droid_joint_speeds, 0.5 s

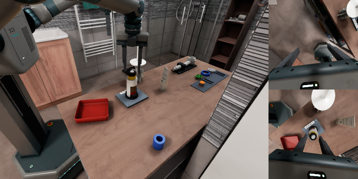R joints 123 27 -129 86 -58 73 147, 670 -206 178, 0 0 -100, 97 -24 0, 54. L joints 115 42 -94 104 -69 97 -116, 563 215 252, 0 0 -100, 0 -100 0, 128. Torso joints 668. Camera 593 -798 491, 12 80 -59, 99 -14 2

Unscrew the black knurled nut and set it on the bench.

[-0.01, -0.01, -0.06, 0.02, 0.01, -0.07, 0.25, 0.58, 0.00, 0.00, 0.00, 0.00, 0.00, 0.00, 0.00, 0.00, 0.000]
